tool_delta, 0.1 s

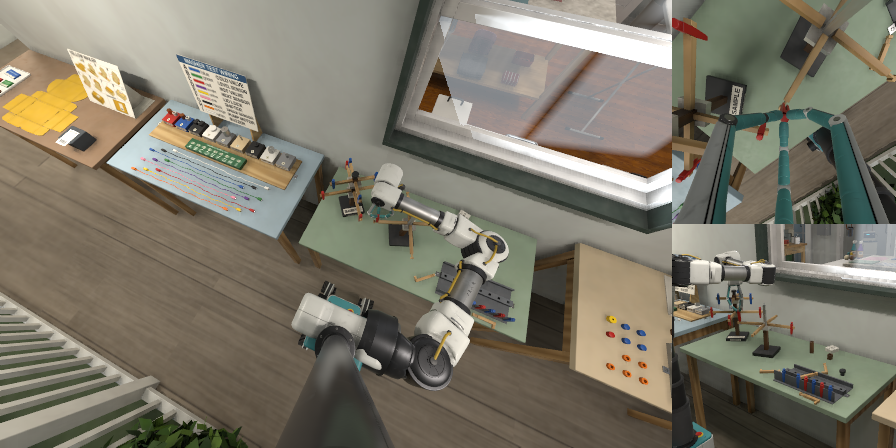R 191 928 428, 5 100 0, -7 0 -100, 8, tips 0 -9 199, 9 6 199, -10 6 199. Base. Camera 1178, 0 92 38, 100 0 0

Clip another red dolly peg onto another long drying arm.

R500499514500500500492t500510497i486492494m514492494 B500500500
